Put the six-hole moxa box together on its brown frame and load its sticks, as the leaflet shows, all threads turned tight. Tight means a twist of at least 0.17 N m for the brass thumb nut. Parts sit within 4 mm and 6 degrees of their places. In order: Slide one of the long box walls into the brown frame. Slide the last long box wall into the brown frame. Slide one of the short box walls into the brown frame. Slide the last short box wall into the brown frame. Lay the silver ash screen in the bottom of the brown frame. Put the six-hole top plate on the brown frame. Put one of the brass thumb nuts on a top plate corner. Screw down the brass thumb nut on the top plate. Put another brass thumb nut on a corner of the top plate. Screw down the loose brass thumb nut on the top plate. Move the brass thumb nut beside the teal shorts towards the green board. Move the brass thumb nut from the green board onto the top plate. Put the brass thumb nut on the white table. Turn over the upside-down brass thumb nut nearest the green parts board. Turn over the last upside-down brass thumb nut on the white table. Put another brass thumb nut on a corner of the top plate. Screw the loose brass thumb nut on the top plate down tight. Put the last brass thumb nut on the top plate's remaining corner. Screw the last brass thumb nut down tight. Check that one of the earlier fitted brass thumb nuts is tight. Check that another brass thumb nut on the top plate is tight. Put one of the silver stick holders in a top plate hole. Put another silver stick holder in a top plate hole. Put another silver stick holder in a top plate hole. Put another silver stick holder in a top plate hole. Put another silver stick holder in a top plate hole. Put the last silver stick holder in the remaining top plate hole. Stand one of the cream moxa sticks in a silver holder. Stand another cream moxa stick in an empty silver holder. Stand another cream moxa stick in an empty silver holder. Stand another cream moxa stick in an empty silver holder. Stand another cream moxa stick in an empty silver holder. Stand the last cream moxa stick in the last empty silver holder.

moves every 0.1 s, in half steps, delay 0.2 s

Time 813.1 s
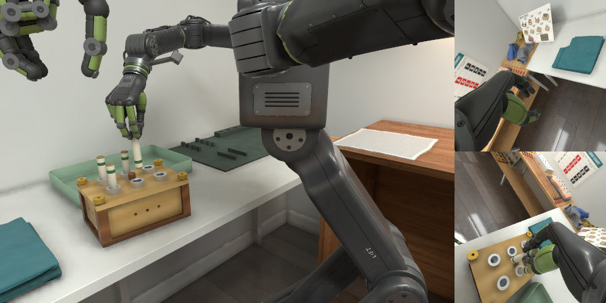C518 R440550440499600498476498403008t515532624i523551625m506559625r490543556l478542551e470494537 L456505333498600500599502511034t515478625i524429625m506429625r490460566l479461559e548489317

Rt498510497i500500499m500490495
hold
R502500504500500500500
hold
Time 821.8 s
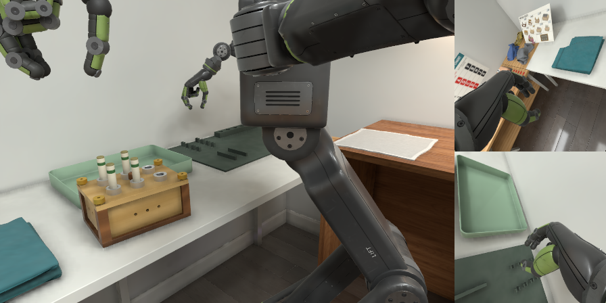C518 R466556568497600500400497500030t515524624i524569626m506569625r490540566l479539560e566505567 L457505333498600500599502511034t515478625i524429625m506429625r490460566l479461559e548489317

R537510598500538500500
R539510597502538499500
R537510593502538499500
R537510589500536500500e502502499
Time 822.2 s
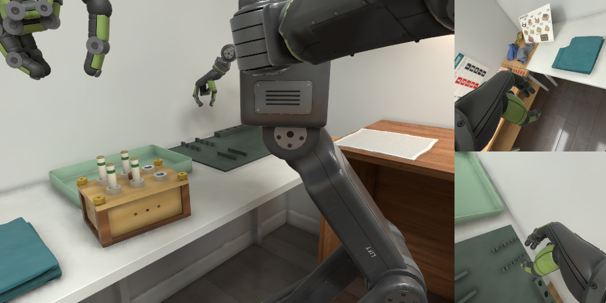C518 R474559590497600500404497528030t515524624i524569626m506569625r490540566l479539560e571505565 L457505333498600500599502511034t515478625i524429625m506429625r490460566l479461559e548488317

R540510590502536499500e498504501
R541510587502538499500e495502503
R541510583500538500500e493500504
R541512580500536500500e489500505
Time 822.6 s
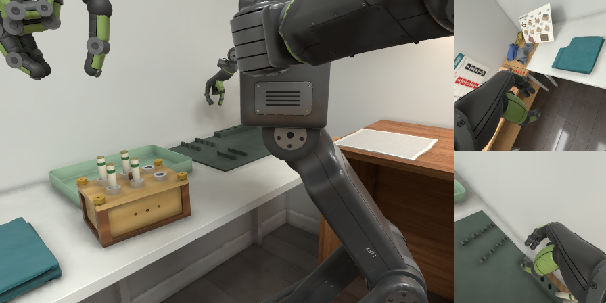C518 R483561611497600500416498554030t515524624i524569626m506569625r490540566l479539560e572505564 L457505333498600500599502511034t515478625i524429625m506429625r490460566l479461559e548489317

R543512579502536499500e487500506
R545510578502538499500
R546512575502538499500
R547512573502538499500
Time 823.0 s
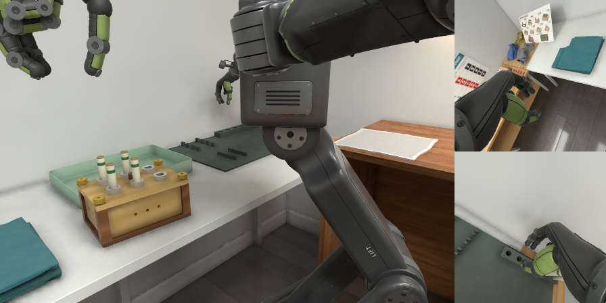C518 R494564632497600500437498578030t515524624i524569626m506569625r490540566l479539560e568505566 L457504333498600500599502511034t515478625i524429625m506429625r490460566l479461559e548489317

R548512570502538499500
R549514567502538499500
R550514565499536498500
R549514563499536498500
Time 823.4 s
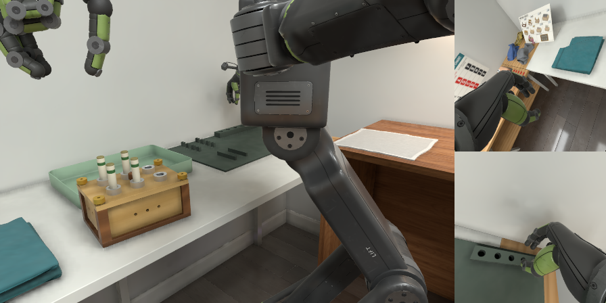C518 R503567646497600501459498591030t515524624i524569626m506569625r490540566l479539560e564504568 L457504333498600500599502511034t515478625i524429625m506429625r490460566l479461559e548489317

R549514558502536499500
R542514549502530499500
R530510534502522499500
R513504518502512499500
